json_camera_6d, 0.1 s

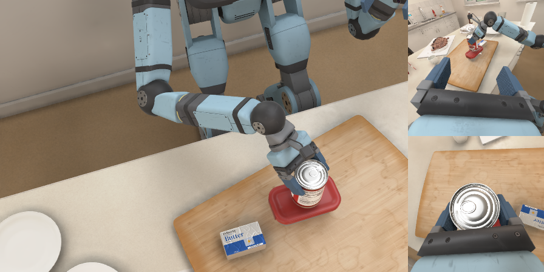R 240 96 1182, 57 78 25, -72 62 -30, 74. L 436 -309 1241, -54 80 -26, -73 -30 61, 94. Camera 2192, -7 -50 -86
{"right": {"position": [0.240, 0.096, 1.182], "rotation": [0.393, 0.006, -0.919, -0.720, 0.624, -0.304], "gripper": 0.074}, "left": {"position": [0.436, -0.309, 1.241], "rotation": [-0.412, -0.517, -0.751, -0.734, -0.300, 0.609], "gripper": 0.094}}

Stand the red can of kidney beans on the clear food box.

{"right": {"position": [0.241, 0.100, 1.192], "rotation": [0.392, 0.004, -0.920, -0.720, 0.624, -0.304], "gripper": 0.064}, "left": {"position": [0.436, -0.309, 1.241], "rotation": [-0.412, -0.517, -0.750, -0.734, -0.300, 0.610], "gripper": 0.094}}
